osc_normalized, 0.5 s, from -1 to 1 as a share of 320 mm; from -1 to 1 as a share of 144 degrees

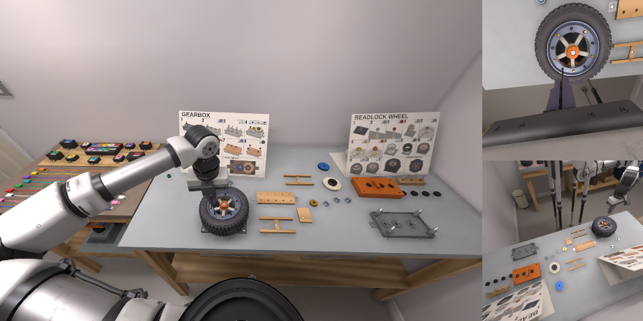R 579 93 168, -1 1 -100, 9 -100 -1, 2. Base. Head 0 42. Camera 254 0 627, 74 0 -67, 0 -100 0

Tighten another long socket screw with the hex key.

[0.000, 0.000, 0.000, 0.000, 0.001, -0.440, 1.00, 0.000, 0.000, 0.000, 0.000, 0.000]
